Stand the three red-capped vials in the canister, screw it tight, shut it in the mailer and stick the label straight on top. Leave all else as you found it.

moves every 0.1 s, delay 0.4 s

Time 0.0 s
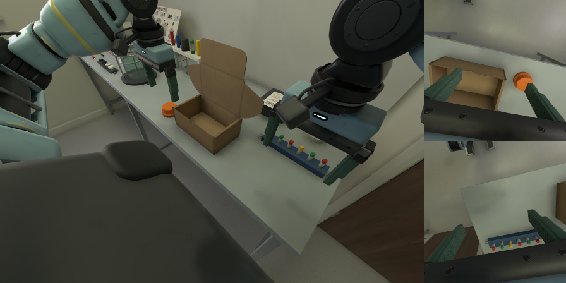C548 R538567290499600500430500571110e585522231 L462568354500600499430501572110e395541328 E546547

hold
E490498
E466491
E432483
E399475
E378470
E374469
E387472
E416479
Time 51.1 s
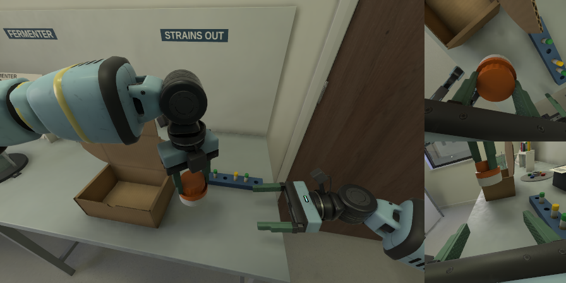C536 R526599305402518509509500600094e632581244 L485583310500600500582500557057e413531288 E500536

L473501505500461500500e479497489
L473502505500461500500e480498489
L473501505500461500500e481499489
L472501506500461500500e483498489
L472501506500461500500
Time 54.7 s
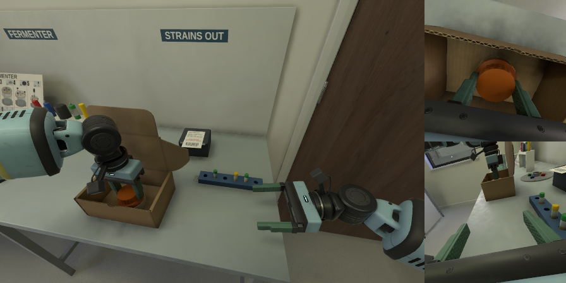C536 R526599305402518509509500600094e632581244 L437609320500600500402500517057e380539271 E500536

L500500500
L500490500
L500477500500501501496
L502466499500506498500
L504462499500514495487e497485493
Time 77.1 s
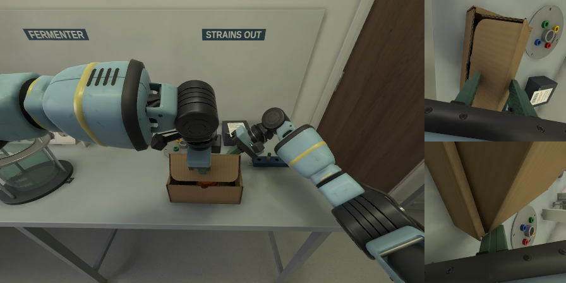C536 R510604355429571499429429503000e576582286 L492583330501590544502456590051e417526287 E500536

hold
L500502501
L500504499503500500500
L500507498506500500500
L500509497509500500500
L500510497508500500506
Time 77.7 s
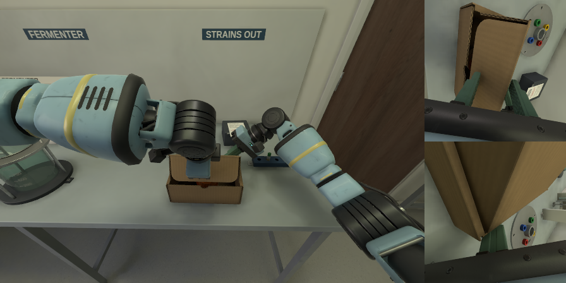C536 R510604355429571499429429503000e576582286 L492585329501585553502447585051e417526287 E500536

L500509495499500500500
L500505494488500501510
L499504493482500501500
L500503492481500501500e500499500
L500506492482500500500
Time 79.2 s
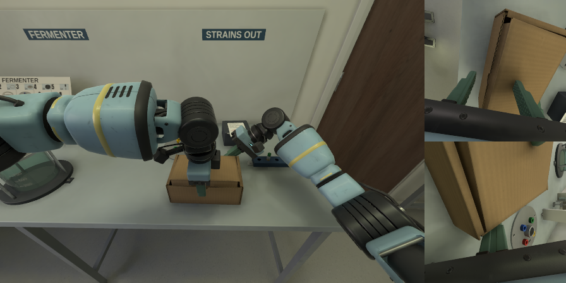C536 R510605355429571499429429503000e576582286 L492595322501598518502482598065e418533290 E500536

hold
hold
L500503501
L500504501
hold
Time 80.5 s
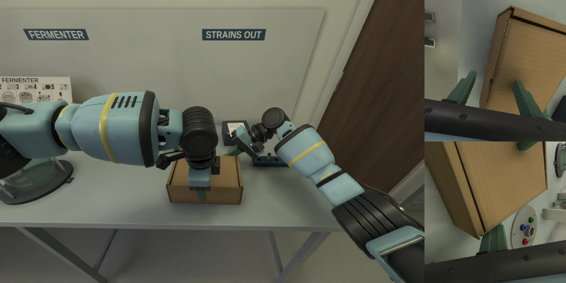C536 R510604355429571499429429503000e576582286 L492599321501598518502482598065e419536290 E500536

R509487516500521495509 L494479506503478496500
R509493517501530494509 L491484510504470494488
R509499518502535495500e519509492 L489487512504467492500e491492495
R509499518504536497511 L488489514505466491495e490492495
R510501518505536499500 L487491515505466491500e491495496
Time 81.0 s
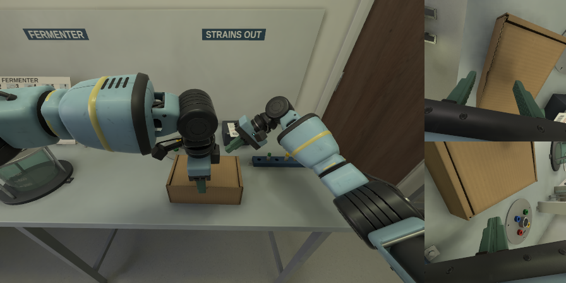C536 R513596360431572504428431508006e576577288 L491590322500598518493482598065e418531289 E500536

R510501518505535501506 L487493515504467490495e491496496
R510501518507535503500 L487493515504467489500e490497496
R510500517509535504507 L486494515504467489495
R511500516510534505500 L486494515504467489500
R510500515511532507504 L486495514504468489500
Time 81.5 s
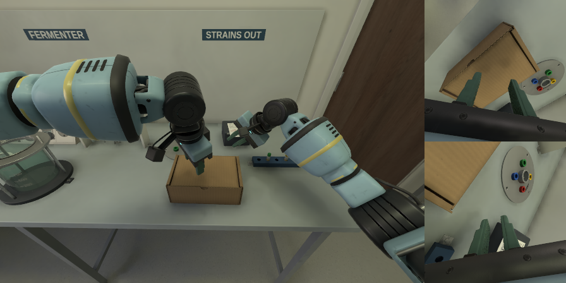C536 R517594368449576540438435543021e583581285 L486584328501597526442479579048e413527287 E500536

R509499513511527507500 L488495512504472490500
R508498510510521505500 L490496509503479492500
R505499506506512503500 L495498505502488495500
L499500501501496498497
L500500500
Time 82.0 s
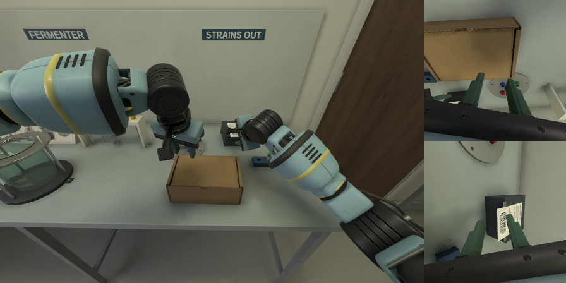C536 R523595378484562576482422560038e580588283 L478580336501594534403493523038e408527285 E500536

hold
hold
hold
R506500503500500500497
R510500507500500500496
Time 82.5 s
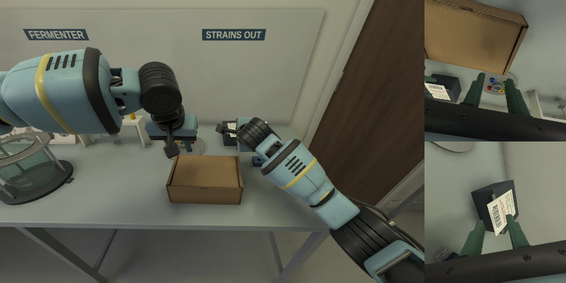C536 R525594381496554584498416554038e576591282 L475579339501593537400500503035e406528284 E500536

R507503510
R502507513
R499509514
R499507513500500500477
R499500507
R500494502
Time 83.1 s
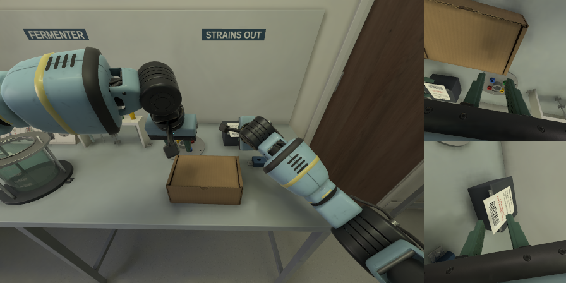C536 R528594383496554584498416554038e576590282 L475579339501593537400500503035e406528284 E500536

R501495502
hold
hold
R500499500500500500487
hold
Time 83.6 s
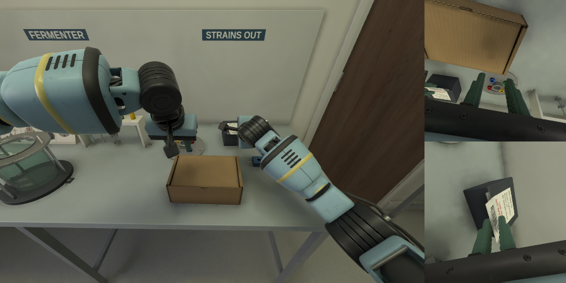C536 R528596388496555584498416554013e573588284 L475579339501593538400500503035e406528284 E500536

hold
hold
hold
hold
hold
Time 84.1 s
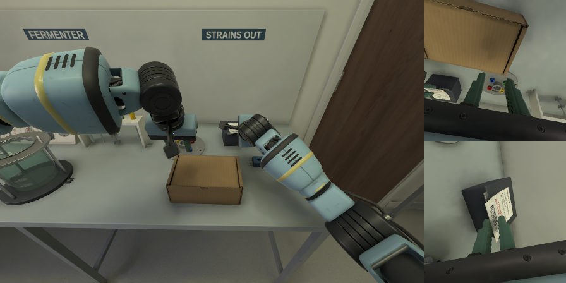C536 R528595388496555584498416555013e573588284 L475579339501593537400500503035e406528284 E500536

hold
hold
R500501500
hold
hold
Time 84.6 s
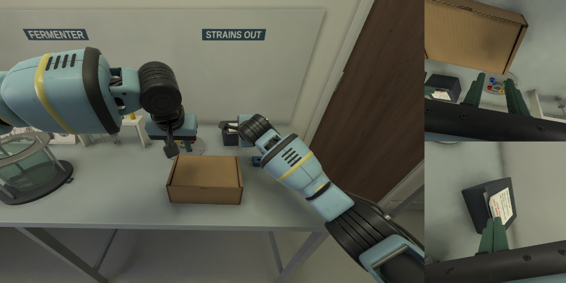C536 R528596388496555584498416555000e573588284 L475579339501593537400500503035e406528284 E500536

hold
R500489498502500500500e505497501
R500478497504500500500e507495502 Le501496499
R501472495505500500500e507495502
R500470494505500500500e506495501
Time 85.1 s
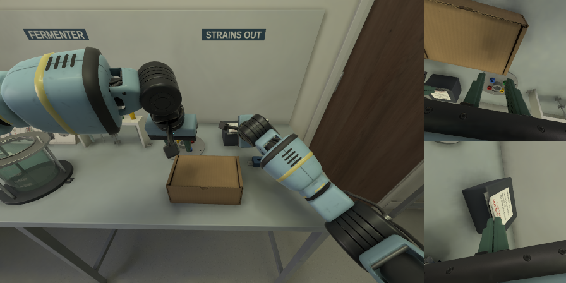C536 R528596388496555584498416555000e573588284 L475579339501593537400500503035e406528284 E500536

R500466491506500500500e507495501
R499463487506498500500e510495500
R493469480502488500500e516494499
R483477473497477499500e521492498
R477489468494469498500e523493496
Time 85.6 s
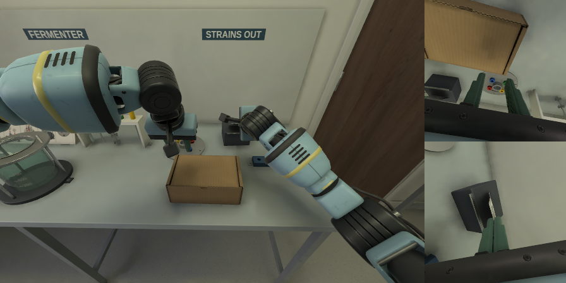C536 R528583386496548588498412548000e576586285 L475579339501593537400500503035e406526284 E500536

R473498464493465498500e522496495
R472504462495463499500e519499494
R472507460496461500500
R474508459498461501500
R475510459500461503500
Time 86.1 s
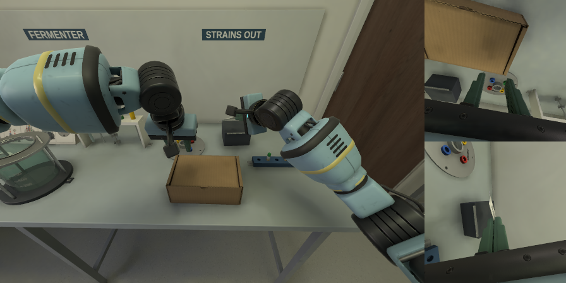C536 R520571372467550580479413545000e585583284 L475579339501593537400500503035e406526284 E500536

R476511459501461505500
R479510459502463507500
R483508463502468508500
R487506471502475507500
R492503484501486504500
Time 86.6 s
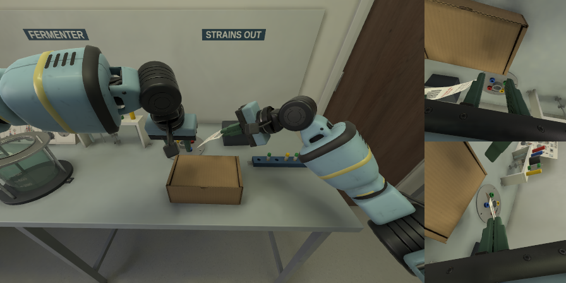C536 R506575351424552539454414524000e592585280 L475579339501593537400500503035e406526284 E500536

R497501495500495502500
R500500499
hold
R501501500
R504503502500496500500
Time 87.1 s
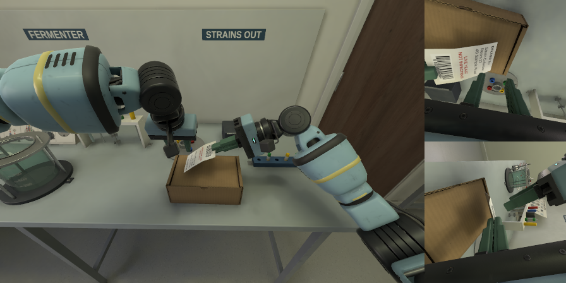C536 R500578336409542504458409501000e588590279 L475579339501593537400500503035e406526284 E500536

R508505502500492500500
R506507502500494500500
R503509501 L501501500500499500500
R501509500 L504502500500495500500
R503509500 L509505500500492500500
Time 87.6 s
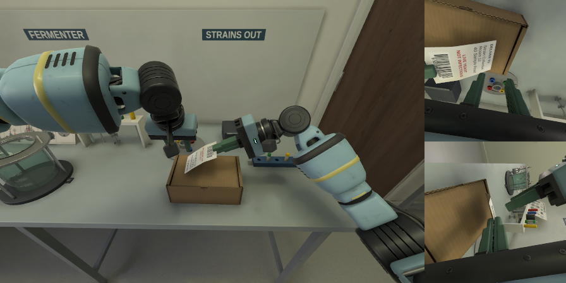C536 R501578337409542500458409500000e588590279 L475579339501593537400500503035e406526284 E500536

R506510500 L516511501500494500500
R507512501 L521517501
R507514501 L521521501
R506516500 L519522501
R505515500 L514521501
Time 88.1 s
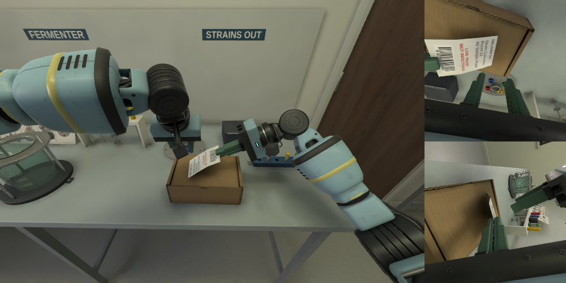C536 R503583337409542496458409498000e587591279 L478580339498593537400500495035e409526285 E500536

R503512500 L509519500
R502509500 L504515500e504505502
R501507500 L501511500e503501501
L500507500e499502500
L500505499
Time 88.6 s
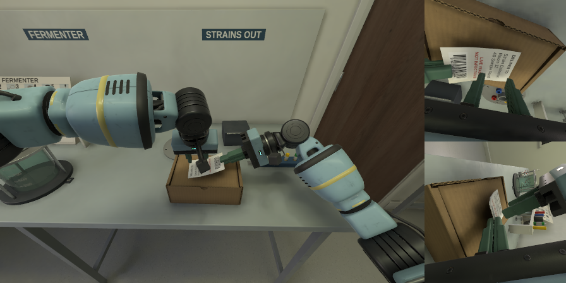C536 R506590337409542496458409498000e589594276 L487590339498593537400500494035e418532289 E500536

L500503500
hold
hold
hold
R500498500500500500510 L500503500
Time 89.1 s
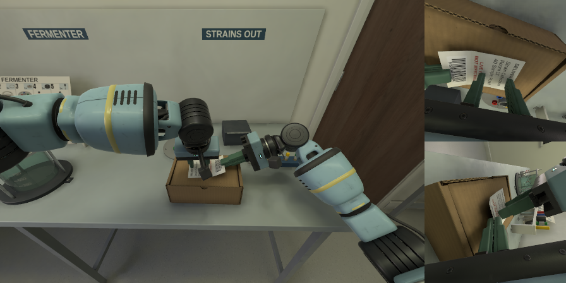C536 R507593337409542496458409498000e589596275 L488595339498593538400500494035e419533290 E500536

R500498500500500500509 L500504500
R500498500
R501500500
R505500501
R510500501
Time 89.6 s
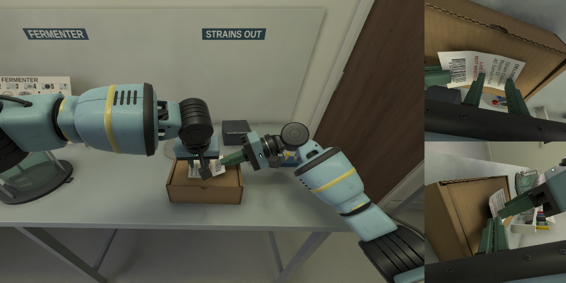C536 R507592337410543496457410498008e589595275 L488596339498593537400500494036e419533290 E500536

R519500501
R527498501
R534493502e519492495 L501495500
R539487502499500500517 L505490501
R540479502 L512492501
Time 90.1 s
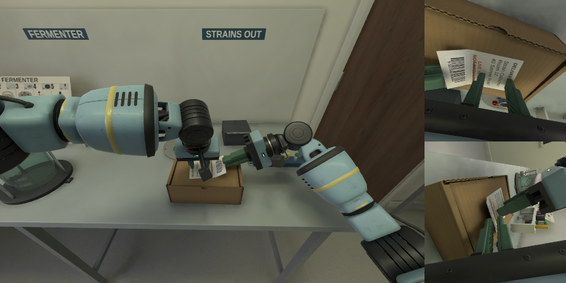C536 R509592337410542496458409498008e590595275 L488596339498593537400500494035e419534290 E500536

R537475501500500500533 L517501500
R532474501 L512507500
R525475501500499500521 L505509500
R516481501 L499507501
R509488501500500500500 L499502501
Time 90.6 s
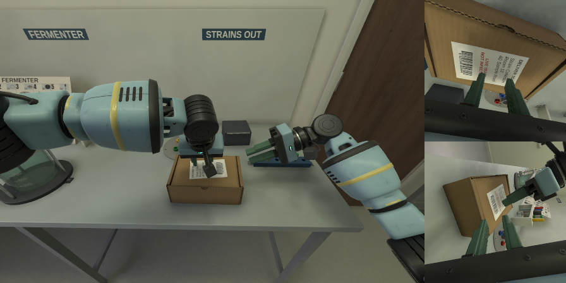C536 R529585338410542496458409499032e600591273 L491594339498593537400500495035e421533290 E500536

R504495500 L501495501
L505490501
L512493500
L517501500
L512507500
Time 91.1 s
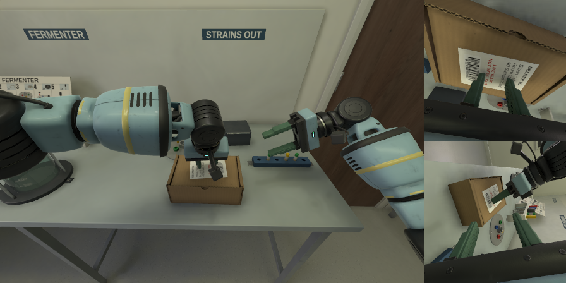C536 R539575338410543496458409498060e604585274 L494596340498593537400500494035e424535291 E500536

L505509500e506502501
L500506501
L500501500
L499494498
L498485496500500500512
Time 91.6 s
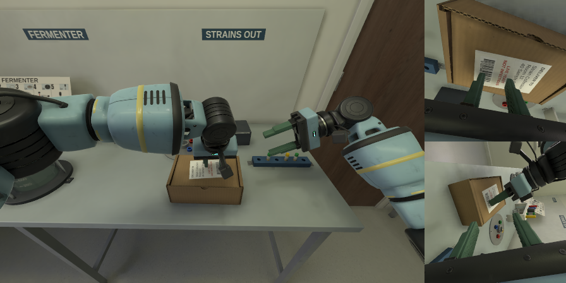C536 R539575338410542496458409498060e604585273 L499596340498593537400500494035e429535291 E500536

L494472492
L489464489500500500523
L481459488e480474490
L476459487499500500509
L475465489
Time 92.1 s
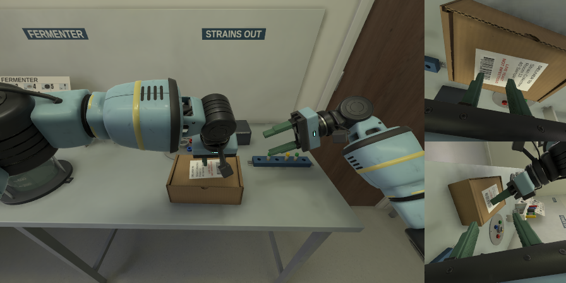C536 R539575338410542496458409498060e605585273 L499593339498593537400500494039e429533291 E500536

L478475492
L487487496
L496496498
hold
hold
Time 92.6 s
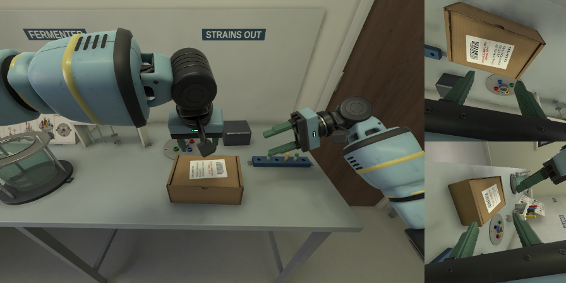C536 R539575338410542496458409498060e605585273 L488572332499593537400501495070e418522286 E500536

hold
hold
hold
hold
hold
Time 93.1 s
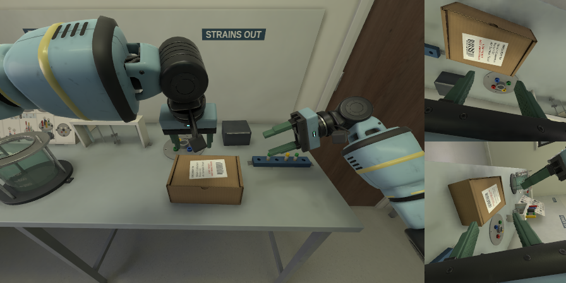C536 R539575338410542496458409498060e604585273 L486570331498593537400500495070e415521285 E500536

hold
hold
hold
hold
hold
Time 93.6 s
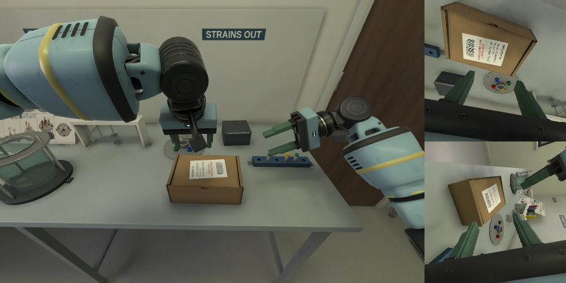C536 R539575338410543496458409498060e605585273 L486570331498593537400500495070e415521285 E500536

done
